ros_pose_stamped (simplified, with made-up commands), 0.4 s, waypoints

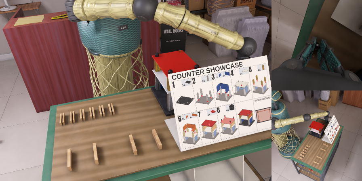R 771 378 810, -1 0 -100, 0 -100 0, 16. Camera 1474 -425 1491, -78 29 -56, 39 92 -8
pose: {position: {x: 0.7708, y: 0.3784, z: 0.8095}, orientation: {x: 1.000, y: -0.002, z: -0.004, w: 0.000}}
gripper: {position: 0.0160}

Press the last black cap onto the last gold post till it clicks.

pose: {position: {x: 0.7708, y: 0.3774, z: 0.8259}, orientation: {x: 1.000, y: -0.002, z: -0.003, w: 0.000}}
gripper: {position: 0.0075}
